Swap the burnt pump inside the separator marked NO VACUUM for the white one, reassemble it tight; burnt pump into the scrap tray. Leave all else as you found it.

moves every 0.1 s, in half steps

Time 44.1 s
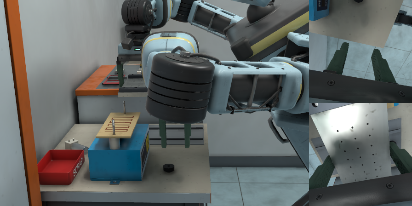C516 R486581570500600500400500508096e522528639 L509600494500600500600500491043e509545417

R529506584e552516572
R527522574e548522562
R519550551e530532544
R511576529e515538529
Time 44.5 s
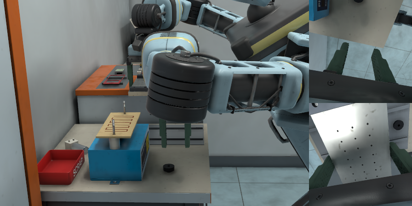C516 R492587586499600500400499508096e531534652 L509600494500600500600500491043e509545417

R505588512e499538512
R502588502e490540503
R502590498e488542501
R500588498498500500500e488540497
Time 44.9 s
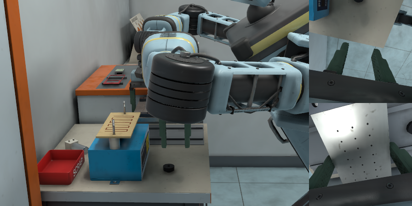C516 R492608587500600501400500508096e530543654 L509600494500600500600500492043e509545417

R500572500e492530499
R502554500e492524497
R502532498
R502516498
